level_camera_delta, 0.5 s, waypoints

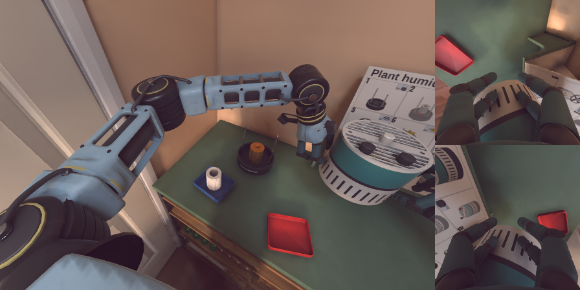R 439 353 209, -6 88 47, -60 34 -72, 32, tips 19 -24 131, 19 24 131, -19 25 131, -19 -25 131. L 284 352 340, 47 88 2, 61 -34 71, 32, tips 18 24 131, 19 -24 131, -19 -25 131, -19 25 131. Base. Head 32 44. Camera 1416, 0 69 72, 100 0 0

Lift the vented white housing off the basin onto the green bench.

R527506463501501501501t500500500i500500500m500487498r500511497 L539507454499500498501i500500500m500512497r500491497 B500500500 E499500
